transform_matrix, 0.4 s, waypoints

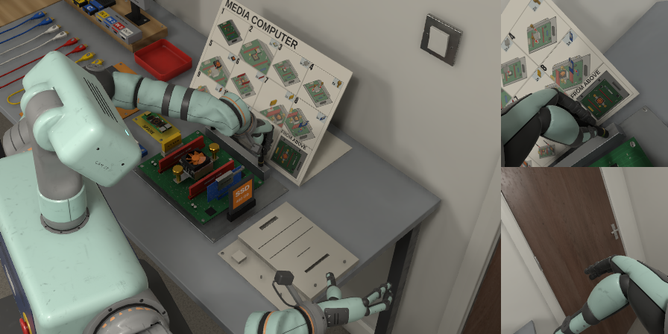R 439 -177 257, 72 60 -34, 67 -73 11, 81, tips 13 -10 103, 18 89 104, 3 90 105. L 536 329 84, 0 1 -100, -93 -37 0, 0, tips 13 -33 104, 19 -47 106, 3 -46 105. Base. Camera -85 -733 1306, 34 61 -72, 88 -48 1
right matrix: 0.184 0.668 0.721 0.439 0.312 -0.735 0.602 -0.177 0.932 0.114 -0.344 0.257; gripper: 0.081; thumb: 0.013 -0.010 0.103; index: 0.018 0.089 0.104; middle: 0.003 0.090 0.105
left matrix: 0.374 -0.928 0.000 0.536 -0.928 -0.374 0.006 0.329 -0.006 -0.002 -1.000 0.084; gripper: 0.000; thumb: 0.013 -0.033 0.104; index: 0.019 -0.047 0.106; middle: 0.003 -0.046 0.105
base: 0.000 0.000 0.000

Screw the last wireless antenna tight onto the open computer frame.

right matrix: 0.184 0.668 0.721 0.440 0.312 -0.736 0.602 -0.177 0.932 0.114 -0.343 0.257
left matrix: -0.447 -0.894 -0.006 0.534 -0.894 0.447 0.006 0.332 -0.003 0.009 -1.000 0.084; thumb: 0.014 -0.044 0.100; index: 0.018 -0.037 0.102; middle: 0.004 -0.043 0.104
